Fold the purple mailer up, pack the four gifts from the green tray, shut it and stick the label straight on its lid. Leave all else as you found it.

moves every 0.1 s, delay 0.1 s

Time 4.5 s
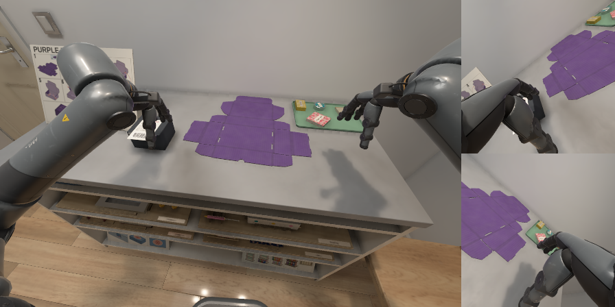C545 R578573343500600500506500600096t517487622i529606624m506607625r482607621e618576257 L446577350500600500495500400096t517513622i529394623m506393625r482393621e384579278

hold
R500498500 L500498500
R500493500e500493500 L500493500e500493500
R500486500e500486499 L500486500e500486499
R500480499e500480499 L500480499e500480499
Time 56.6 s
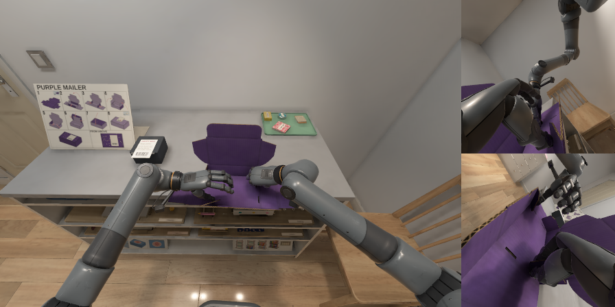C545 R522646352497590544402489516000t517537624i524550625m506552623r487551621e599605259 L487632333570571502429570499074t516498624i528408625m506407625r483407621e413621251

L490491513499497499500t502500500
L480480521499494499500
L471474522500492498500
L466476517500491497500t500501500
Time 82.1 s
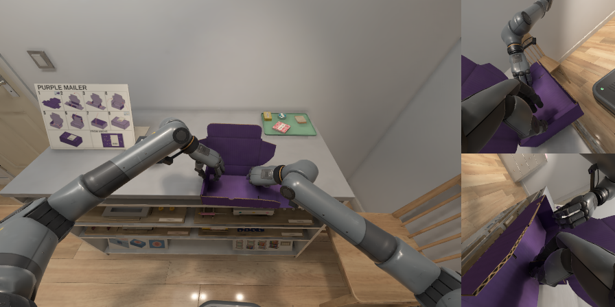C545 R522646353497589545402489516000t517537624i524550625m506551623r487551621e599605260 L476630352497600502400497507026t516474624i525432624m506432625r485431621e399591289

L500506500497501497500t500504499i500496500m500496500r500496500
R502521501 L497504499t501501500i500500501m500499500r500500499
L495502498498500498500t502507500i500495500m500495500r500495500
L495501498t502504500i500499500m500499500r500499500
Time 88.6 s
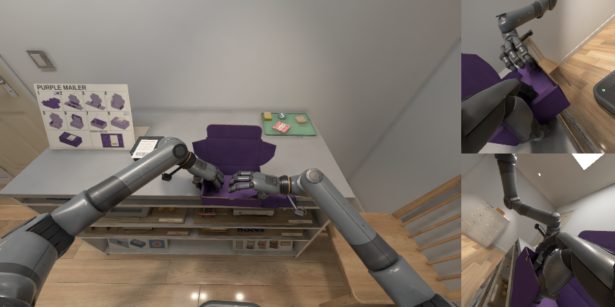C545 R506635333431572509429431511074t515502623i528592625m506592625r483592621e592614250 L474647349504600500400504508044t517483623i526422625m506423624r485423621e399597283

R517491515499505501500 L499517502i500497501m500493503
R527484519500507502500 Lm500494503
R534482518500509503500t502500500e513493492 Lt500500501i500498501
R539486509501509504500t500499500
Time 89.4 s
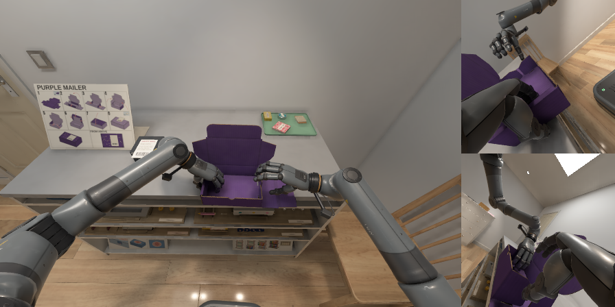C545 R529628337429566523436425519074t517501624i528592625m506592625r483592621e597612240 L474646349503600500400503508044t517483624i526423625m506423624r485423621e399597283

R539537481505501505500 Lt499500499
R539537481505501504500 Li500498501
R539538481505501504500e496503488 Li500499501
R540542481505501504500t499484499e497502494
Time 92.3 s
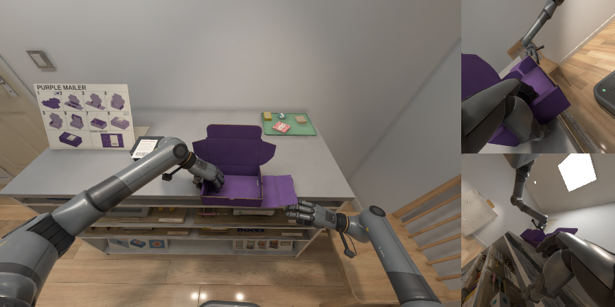C545 R558661325430562535436423508074t517501624i528592625m506592625r483592621e591616235 L475646349504600500400504508043t517483623i526423625m506423625r485423621e399597283

R500469502493502483500r500501500
R496469503492502483500t500503500i500497500m500498500r500498500 Lt500500501i500500501
R493468505492501484500i500498500m500499499r500496500 L497517501499499504500
R490469506492501484500t500512501i499493501m500497500
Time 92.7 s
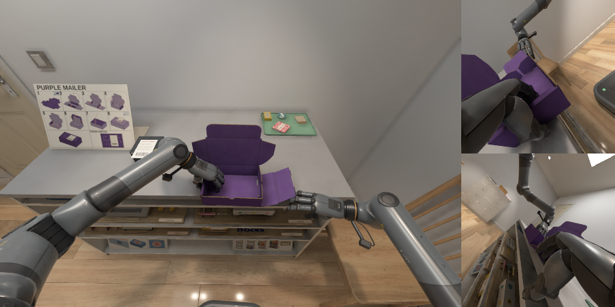C545 R558648325449581529419444517071t517503624i528591625m506590625r483591621e601608226 L475647350503600500400503508043t517483623i526423624m506424624r485423621e399597283

R485469510492499485500t501522499i499488500m500494499e524474514 Lt499501500
R480469514492498487500t501520499i499488500m500494500r500496500 Lm500492503
R477470518491497488500t501519497i499487499m500492500
R476472519491496488500t499487500i500505500m500501501 Li500501501
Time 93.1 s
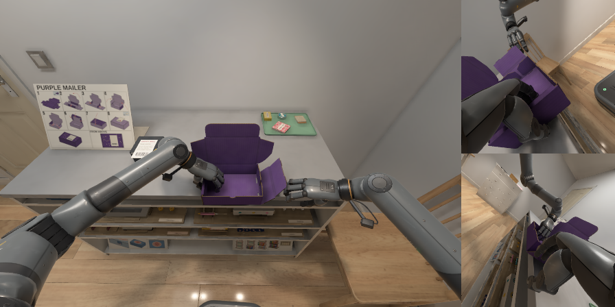C545 R552635327468593518409465520041t518523623i526578625m506583624r484587621e611597231 L474646350503600500400503507043t517483624i526423624m506424624r485423621e399597283

R474474520491495488500t499483501m500504501
R472478520492494489500t499490501i500502500m500499500r501493500
R472484518494494491500t500495500i500501500m500503500r500498500 L498518497m500491503
R471491512495494493500i500501500
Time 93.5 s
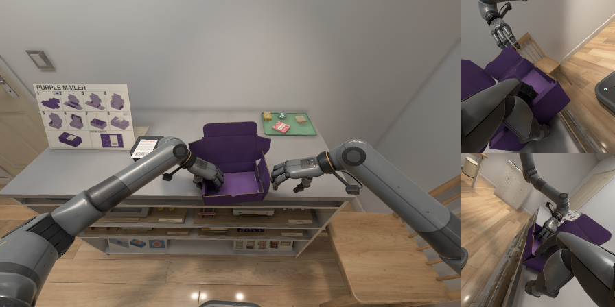C545 R541624334484599504403483515052t517512624i527581625m506581625r484582621e612591251 L474646350503600501400503506043t517483624i526423625m506424625r485423621e399597283

R472495508498494494500m500504500 L498518497i500502501
R472499506499495494500t500501500i500499500m500502500r500499500
R473506505499496495500t500501500i500499500m500501500r500499500
R475513505500497496500t500503500i500498500m500499500r500498500 Li500502500m500490502
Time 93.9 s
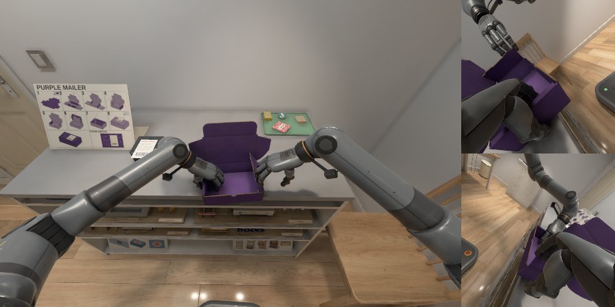C545 R530623336493600500401493508055t517511624i527582625m506582625r484582621e607591266 L474646350504600501400503506043t517483624i526423625m506424625r485423621e399597283

R480519505500498496500t500504500
R486522506500500496500t500508500i500498500m500498500
R492522507500501497500t500501500i500501500m500500501r500499500 Li500503500
R496520507i500501500m500501501r500498500 Lm500490502
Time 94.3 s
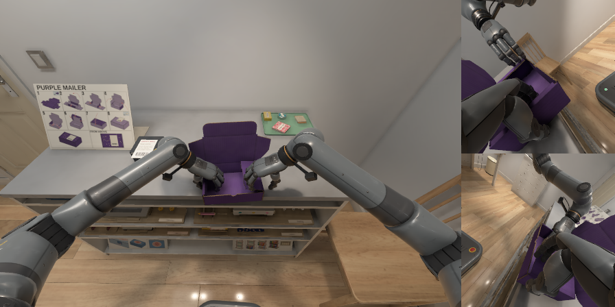C545 R523630337499600499400499505045t517516624i526577625m506578624r484581621e602593272 L474646350503600501400503506043t517483624i526423625m506424625r485423621e399597283

R499517507t500498500m500501501 L498518497
R501520507i500505501m500504502 Lm500490502
R502520507m500505502 L498519498
R503520507499501498500i501508502m500507503 L498520499
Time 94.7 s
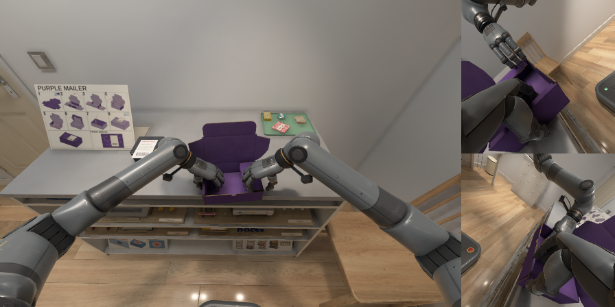C545 R521632338497600500400497505042t517514624i526574623m506574623r485579621e601595273 L474647351503600501400503506044t517483624i526424625m506421625r485423621e399597284

Ri501509502m500508503 L498521499m500493502
Ri501510502m500509503
Ri501511502m500510503 Lm500493502
Ri501512502m500505501
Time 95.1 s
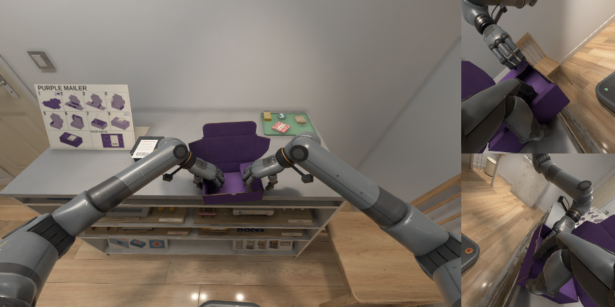C545 R521632339496600500400496505045t517515624i526574624m506580625r485579621e600595273 L474647351504600501400504506044t517483624i526424625m506422625r485423621e399597284

Ri501513502 Lm500494502
R503520503t500503500i500505502m500498500r500498500
R502522506499499496500t500506500i500499501m500494499r500495500
R501525508499498496500i500497501 Lt501499500m500495502
R503527511500497495500t500505500i500498501m500493499r500495500 Li500501501
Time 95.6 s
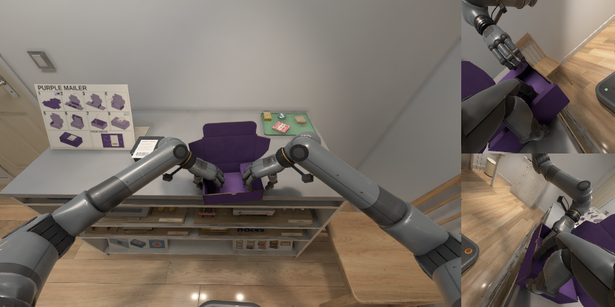C545 R521632339495600500400495504043t517517624i526573624m506581626r485577621e600595273 L475647351504600501400504506044t517483624i526424625m506422625r485423621e399597284

R505529513500497495500t500499500i500499502m500494500r500495500
R506531514500498495500m500494500r500495500 L498521500m500496502
R500504507499500500500m500495500r500495500 L500505507499500500500m500497502
Ri500495500m500499500r500495500 Lt499500500
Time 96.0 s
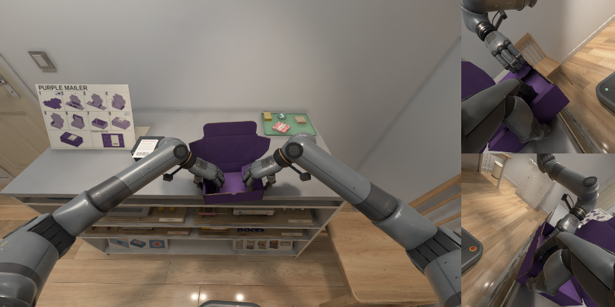C545 R521638341497600499400497499037t517518624i526570625m506574625r485571621e598595275 L475646351504600501400504506043t517483624i526424625m506422625r485423621e399597284

Ri499494500m500501500r500495500
Rr500495500 Li500499499m500499501
Ri499494500r500495500 L501505500
R500501501i499494500r500495500 L500505500m500501500
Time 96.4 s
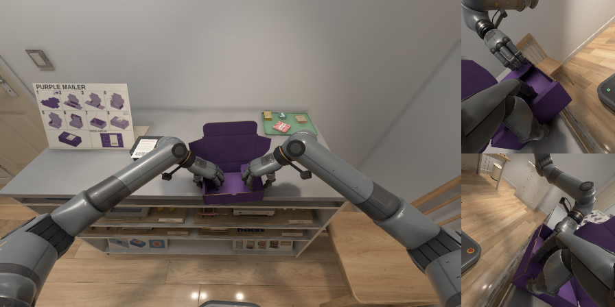C545 R520633340495600499400495499037t516516624i525566625m506573625r486565621e599595274 L475646351505600501400505506044t517483624i526425625m506420626r485423621e399597282

Ri499493500r500495500
Ri499492499r500495500
Rt500502500i499491499r500495500 L500505500m500501500
Ri499492499r500494500 Lm500502500
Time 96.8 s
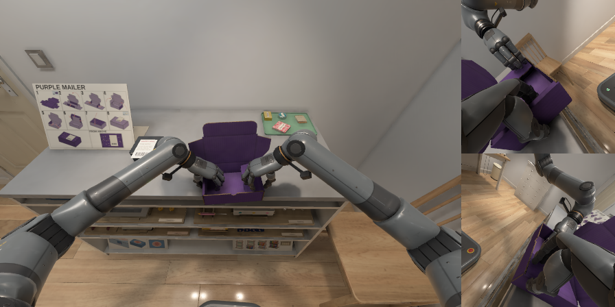C545 R520633339495600499400495499034t516516624i525560626m506574625r486559621e599594273 L475646350505600501400505506044t517483624i526424624m506421625r485423621e399597282

Rt501507499i500497498m500498499r500502500 Lm500502500
Rt501517497i499493496m500495498 Lm500502500
Rt502527494i499489495m500493498 Lt501500500m500503500
Rt503530492i499487494m500493498
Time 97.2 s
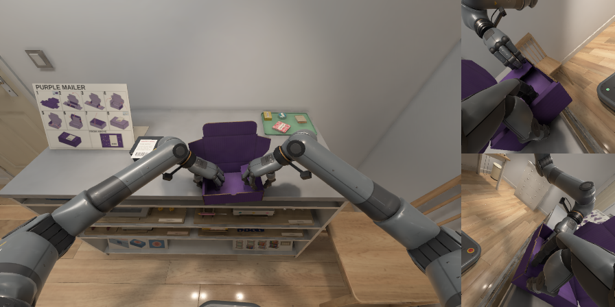C545 R520633340495600499400495499028t517518624i524554624m506572624r486557621e599594273 L475646350504600501400504506044t516484624i526424624m506421625r485423621e399597282

Rt502523494i499492496m500497499 Lt501499500m500502500
Rt502516496i500494499m500497500r500497500
Rt501509498i500498501r500496500 L499506500t501497500
Rt501510498i500498501 L500509500t501496500i500499501
